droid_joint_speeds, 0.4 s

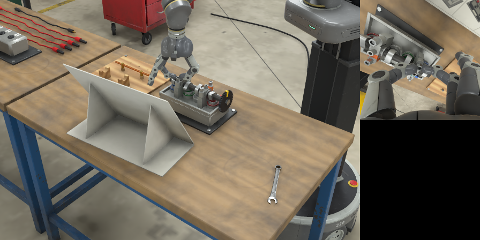R joints 20 45 15 100 -29 43 31, 614 -80 933, 0 0 -100, 80 -60 0, 8, tips 0 -18 157, 30 95 176, 0 13 159, -30 95 176. Torso joints 870. Base. Camera 1258 1239 1803, -36 -73 -58, -89 45 -1

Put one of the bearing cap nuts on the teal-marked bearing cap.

[-0.01, 0.02, -0.01, -0.01, 0.00, -0.02, 0.01, 0.95, 0.000, -0.012, 0.004, 0.000, 0.000, 0.000, 0.000, 0.021, 0.009, 0.000, 0.000, 0.000, 0.000, 0.000, 0.000, 0.000]
